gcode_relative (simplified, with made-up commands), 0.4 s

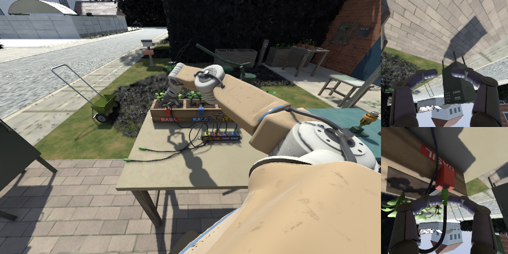R 677 -459 948, 58 -5 -81, 12 99 2, 8, tips 0 -11 129, 0 13 130. L 307 567 990, 57 3 -82, 7 99 8, 25, tips 0 21 130, 0 -20 130. Base. Head -46 40. Camera 78 -58 1363, 53 -55 -64, -72 -70 0

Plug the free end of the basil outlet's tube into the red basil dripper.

T1 G91 G1 X0.2 Y-0.4 Z-4.5 A0.0 B0.0 C0.0 S0.0
T2 G91 G1 X0.0 Y0.0 Z0.0 A0.0 B0.0 C0.0 S24.3
